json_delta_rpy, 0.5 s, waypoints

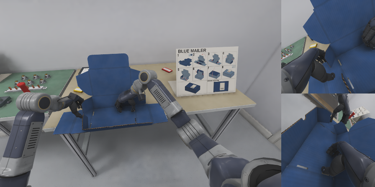R 577 -61 877, 1 0 -100, 27 96 0, 50, tips 15 14 124, 21 79 125, 4 79 125, -13 80 121, -27 82 109. L 600 165 909, 6 -24 -97, -99 11 -9, 51, tips 15 -14 125, 21 -80 126, 4 -79 125, -13 -80 122, -27 -82 109. Base. Camera 115 -21 1360, 76 -20 -62, -26 -97 0

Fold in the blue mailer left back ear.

{"right": {"position": {"x": -1.5, "y": -1.9, "z": -8.0}, "rotation": {"roll": -0.4, "pitch": 0.9, "yaw": -0.1}, "grip": 0.54, "thumb": {"thumb_x": 1.1, "thumb_y": -0.7, "thumb_z": 0.1}, "index": {"index_x": 0.9, "index_y": 1.7, "index_z": 0.3}, "middle": {"middle_x": 0.0, "middle_y": 0.3, "middle_z": 0.0}, "ring": {"ring_x": 0.0, "ring_y": -0.8, "ring_z": 0.0}}, "left": {"position": {"x": 9.1, "y": -74.5, "z": -12.5}, "rotation": {"roll": 12.3, "pitch": -5.9, "yaw": 0.6}, "grip": 0.52, "thumb": {"thumb_x": -0.1, "thumb_y": 0.0, "thumb_z": 0.0}, "index": {"index_x": 0.2, "index_y": 1.4, "index_z": 0.0}, "middle": {"middle_x": 0.0, "middle_y": -0.1, "middle_z": 0.0}, "ring": {"ring_x": 0.0, "ring_y": 0.4, "ring_z": 0.1}, "little": {"little_x": 0.1, "little_y": 0.0, "little_z": -0.9}}, "base": {"forward": 0.4, "left": 0.0, "turn_left": 0.0}}
